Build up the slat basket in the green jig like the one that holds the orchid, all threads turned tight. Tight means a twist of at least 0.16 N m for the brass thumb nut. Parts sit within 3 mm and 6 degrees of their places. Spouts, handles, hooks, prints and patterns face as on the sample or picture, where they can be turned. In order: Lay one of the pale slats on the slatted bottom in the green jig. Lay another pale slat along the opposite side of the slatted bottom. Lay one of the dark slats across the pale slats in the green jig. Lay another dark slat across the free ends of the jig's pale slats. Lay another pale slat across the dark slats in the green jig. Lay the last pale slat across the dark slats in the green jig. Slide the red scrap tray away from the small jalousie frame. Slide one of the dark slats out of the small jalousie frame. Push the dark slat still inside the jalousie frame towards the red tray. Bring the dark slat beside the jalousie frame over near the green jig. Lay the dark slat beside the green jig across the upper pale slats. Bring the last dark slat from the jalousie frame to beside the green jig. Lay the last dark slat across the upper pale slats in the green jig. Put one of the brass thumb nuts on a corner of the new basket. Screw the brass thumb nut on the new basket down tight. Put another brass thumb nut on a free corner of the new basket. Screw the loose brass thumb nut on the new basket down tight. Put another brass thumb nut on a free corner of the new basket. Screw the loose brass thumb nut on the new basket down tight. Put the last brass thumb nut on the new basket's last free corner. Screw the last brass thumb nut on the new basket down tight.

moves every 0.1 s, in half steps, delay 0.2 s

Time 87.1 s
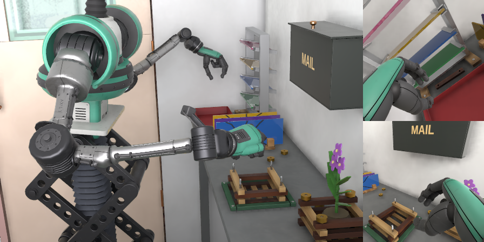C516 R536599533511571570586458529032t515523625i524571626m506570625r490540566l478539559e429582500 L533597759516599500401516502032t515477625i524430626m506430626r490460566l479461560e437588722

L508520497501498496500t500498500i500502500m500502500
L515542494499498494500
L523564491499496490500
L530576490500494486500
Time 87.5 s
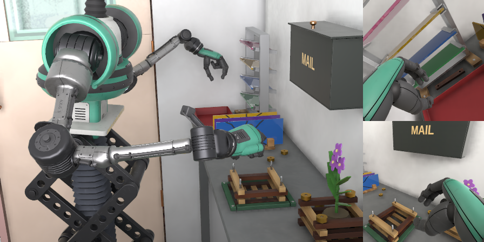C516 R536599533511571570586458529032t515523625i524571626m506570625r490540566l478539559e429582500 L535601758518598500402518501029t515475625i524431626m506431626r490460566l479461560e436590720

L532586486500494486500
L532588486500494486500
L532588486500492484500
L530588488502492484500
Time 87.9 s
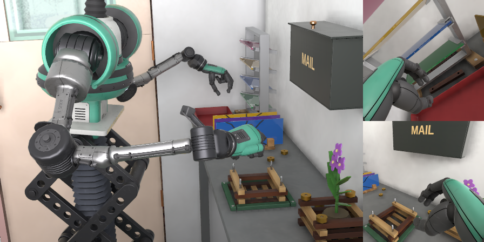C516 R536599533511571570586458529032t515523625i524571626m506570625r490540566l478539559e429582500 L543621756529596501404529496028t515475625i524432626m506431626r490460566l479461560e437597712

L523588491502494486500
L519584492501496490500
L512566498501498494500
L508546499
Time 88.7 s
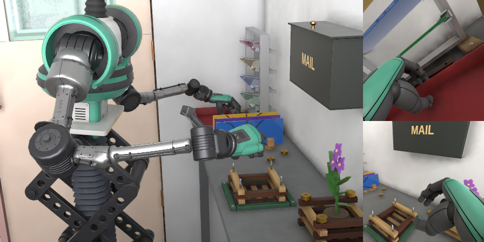C516 R536599533511571570586458529032t515523625i524571626m506570625r490540566l478539559e429582500 L549644754538593503408538493028t515475625i524432626m506431626r490460566l479461560e441603703

hold
L496498499
L490498499
L488500500
L488500500
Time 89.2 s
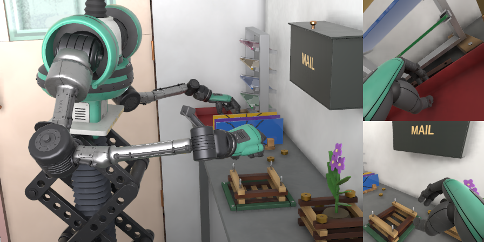C516 R536599533511571570586458529032t515523625i524571626m506570625r490540566l478539559e429582500 L548643754538593503408538493028t515475625i524432626m506431626r490460566l479461560e440603703

L488498498
L488498498
L488500500
L488500500m500501499
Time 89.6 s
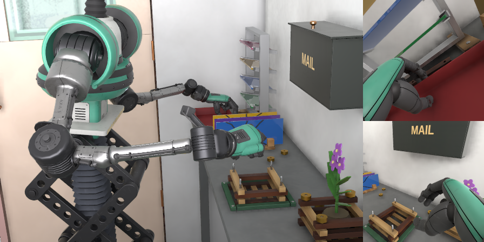C516 R536599533511571570586458529032t515523625i524571626m506570625r490540566l478539559e429582500 L545643754538593503408538493028t515475625i524431626m506431626r490460566l479461560e438603702

L488500498
L486498498i500501499
L486498498
L488498498
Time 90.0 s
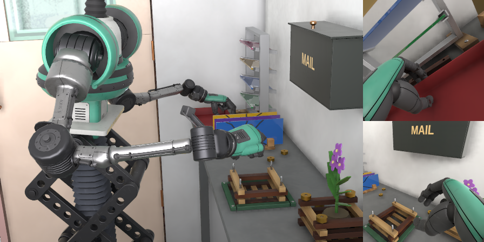C516 R536599533511571570586458529032t515523625i524571626m506570625r490540566l478539559e429582500 L543643753537593503408538493028t515475625i524431626m506431625r490460566l479461560e436604702

L488498498
L488500500
L488500500
L488500498
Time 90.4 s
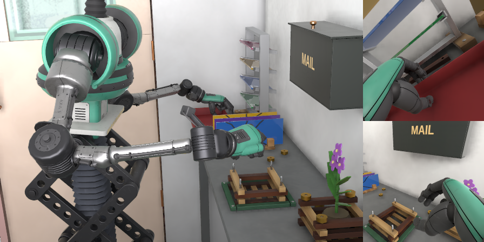C516 R536599533511571570586458529032t515523625i524571626m506570625r490540566l478539559e429582500 L540643753538593503408538493028t515475625i524432625m506431625r490460566l479461560e434604701

L488500498
L488498498i500501500
L488498498
L490500499
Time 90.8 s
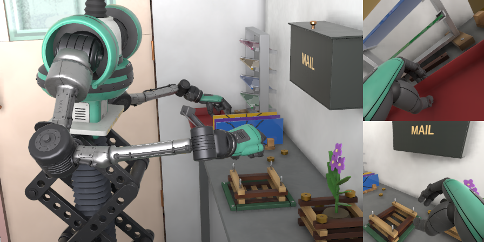C516 R536599533511571570586458529032t515523625i524571626m506570625r490540566l478539559e429582500 L538643753538593503408538493028t515475625i524431625m506431625r490460566l479461560e432604700

L494500501
hold
Lm500501500
hold
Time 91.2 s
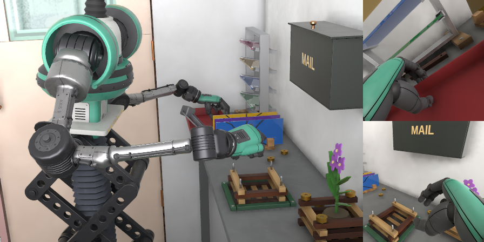C516 R536599533511571570586458529032t515523625i524571626m506570625r490540566l478539559e429582500 L537644753538593503408538493028t515475625i524432625m506432625r490460566l479461560e431604700

hold
L494498499
L488498498
L484500498
L484500498
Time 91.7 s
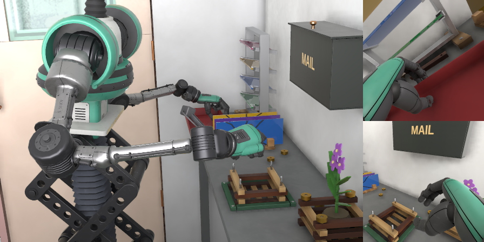C516 R536599533511571570586458529032t515523625i524571626m506570625r490540566l478539559e429582500 L535643753538593503408538493028t515475625i524432625m506432625r490460566l479461560e430604700

L488500498i500500501m499500500
Lm499500500
Lm499500500
Lm501500500
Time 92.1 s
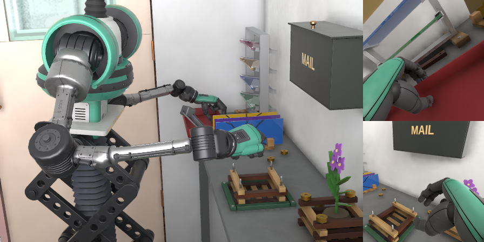C516 R536599533511571570586458529032t515523625i524571626m506570625r490540566l478539559e429582500 L533643753538593503408538493028t515475625i524432626m505431625r490460566l479461560e428604699

Li500500499
hold
L498498500
L500484500t500503500i500497500m500497500
L504466501500500502500t500501500i500499500m500499500
L512452502499500506500t500505500i500495500m500495500e508494515
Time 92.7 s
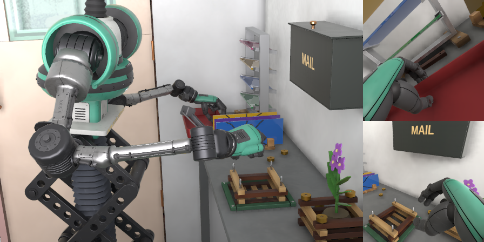C516 R536599533511571570586458529032t515523625i524571626m506570625r490540566l478539559e429582500 L533642753538593503408538493029t515475625i524431625m507431625r490460566l479461560e428604699

L520450503499502510500t500501500i500499500m500499500
L538464501498504512500t500506500i500494500m500495500
L552486501498504514500t500501500i500499500m499500500
L560502502500504514500t500506500i500494500m500494500
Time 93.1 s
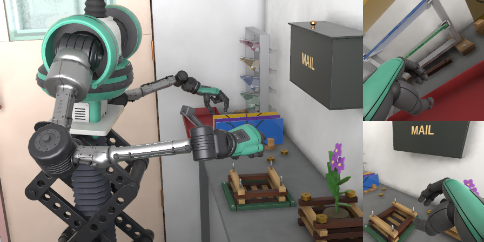C516 R536599533511571570586458529032t515523625i524571626m506570625r490540566l478539559e429582500 L537633753532595502405532494036t515479625i524428625m507427625r490460566l479461560e431602704

L560510502500504514500t500501500i499500500m500499500
L548524500500502514500t500506500i500495500m500494500
L536538501500502514500t501501500i500500501m500500499
L524542501500504512500t501506500i500494500m500494500
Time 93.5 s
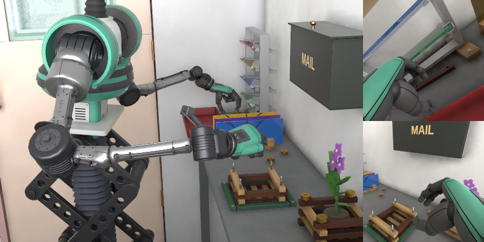C516 R536599533511571570586458529032t515523625i524571626m506570625r490540566l478539559e429582500 L549636753521598501402521496044t514483625i523424625m506424625r490460566l479461560e444598711

L516536502501502508500t500506500i500495500m500495500
L508524501499502504500
L504508501500500502500
L500500500i500499500m500499500
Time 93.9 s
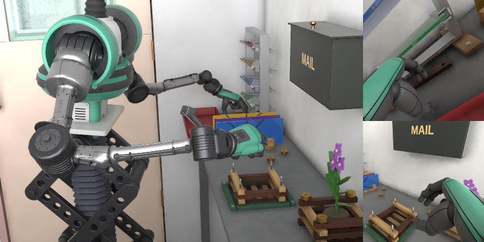C516 R536599533511571570586458529032t515523625i524571626m506570625r490540566l478539559e429582500 L552644754514599500401514498056t515489625i524418626m506418625r490460566l479461560e450597712

hold
hold
hold
L502500500
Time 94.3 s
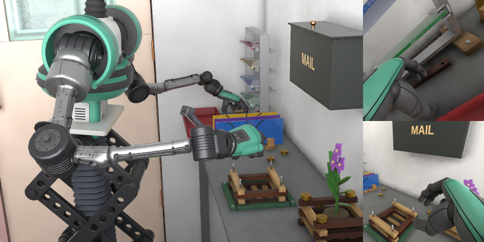C516 R536599533511571570586458529032t515523625i524571626m506570625r490540566l478539559e429582500 L552644754514599500401514498058t515490625i524417626m506417625r490460566l479461560e450597712

L506502501
L508504499500500498500
L506506499
L504506501
L502506500
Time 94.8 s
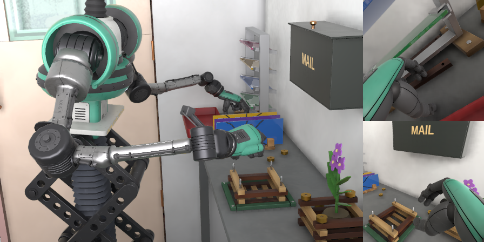C516 R536599533511571570586458529032t515523625i524571626m506570625r490540566l478539559e429582500 L554645754515599500401515498058t515490625i524417626m506417625r490460566l479461560e451597712

L500500500
hold
hold
hold
hold
